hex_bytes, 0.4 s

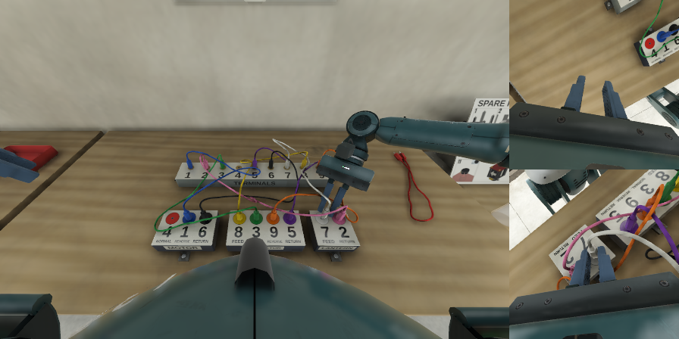R 174 361 217, -37 71 -61, -86 0 51, 14. L -420 222 216, 22 94 25, 74 0 -67, 30. Base. Head 0 46. Camera 432, 0 72 70, 100 0 0

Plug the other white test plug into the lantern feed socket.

7D27FD82D800800800FFF800800800800800800BB4800800800800800
